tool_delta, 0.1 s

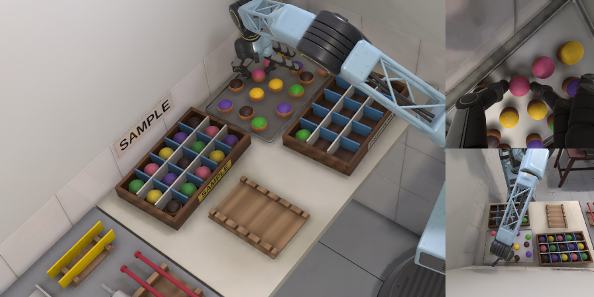R -73 1472 1522, 3 99 14, 99 -5 14, 41, tips 0 -33 176, 30 120 161, 0 31 178, -30 123 158. Base. Camera 1508, -10 77 63, 99 13 0

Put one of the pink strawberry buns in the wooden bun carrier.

R501500495500500500484t500502499i500499500m500495498r500497503
